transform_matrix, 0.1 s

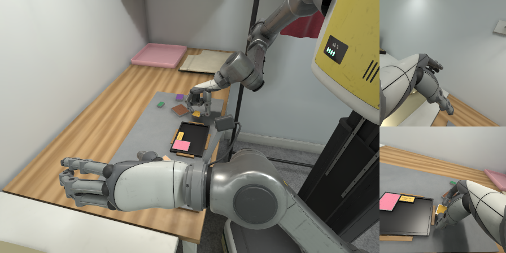R 394 -274 51, 19 25 -95, 78 -62 0, 13, tips 16 30 123, 18 71 124, 7 47 73, -11 44 65. L 603 120 278, 58 -72 -39, -81 -48 -34, 104, tips 9 10 133, 25 -112 135, 7 -113 135, -11 -113 131. Base. Camera 495 369 555, -8 -75 -66, -99 12 -1
right matrix: 0.589 0.784 0.195 0.394 0.744 -0.620 0.248 -0.274 0.315 -0.001 -0.949 0.051; gripper: 0.013; thumb: 0.016 0.030 0.123; index: 0.018 0.071 0.124; middle: 0.007 0.047 0.073; ring: -0.011 0.044 0.065
left matrix: -0.057 -0.811 0.582 0.603 -0.510 -0.478 -0.715 0.120 0.858 -0.338 -0.386 0.278; gripper: 0.104; thumb: 0.009 0.010 0.133; index: 0.025 -0.112 0.135; middle: 0.007 -0.113 0.135; ring: -0.011 -0.113 0.131
base: 0.000 0.000 0.000

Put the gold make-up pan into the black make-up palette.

right matrix: 0.479 0.863 0.157 0.417 0.819 -0.504 0.272 -0.227 0.314 -0.002 -0.949 0.053; gripper: 0.000; thumb: 0.016 0.035 0.122; index: 0.019 0.066 0.122; middle: 0.007 0.047 0.072; ring: -0.011 0.044 0.064
left matrix: -0.058 -0.811 0.582 0.603 -0.509 -0.478 -0.716 0.120 0.859 -0.338 -0.385 0.278
